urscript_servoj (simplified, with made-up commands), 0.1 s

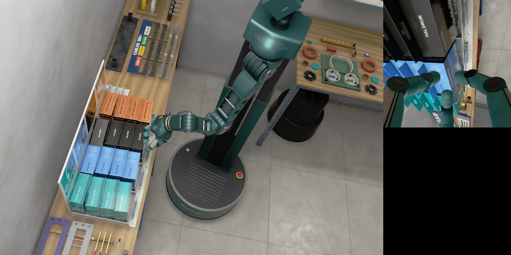R joints 27 13 125 -44 -101 -111, 422 -269 214, 36 -26 -89, 37 92 -12, 24, tips 0 -20 153, 18 10 152, -18 10 152. Torso joints 799. Base. Camera 1097 6 1594, -52 -10 -85, -42 90 15
servoj([0.4789, 0.2324, 2.1796, -0.7655, -1.7565, -1.9387])
rq_move(213)
set_thumb([0.000, -0.020, 0.153])
set_index([0.018, 0.010, 0.152])
set_middle([-0.018, 0.010, 0.152])
set_torso([0.799])
set_base([0.000, 0.000, 0.0000])

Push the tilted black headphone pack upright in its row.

servoj([0.5444, 0.2977, 2.0909, -0.7174, -1.5853, -2.1800])
rq_move(212)
set_thumb([0.000, -0.021, 0.152])
set_index([0.018, 0.011, 0.152])
set_middle([-0.018, 0.011, 0.152])
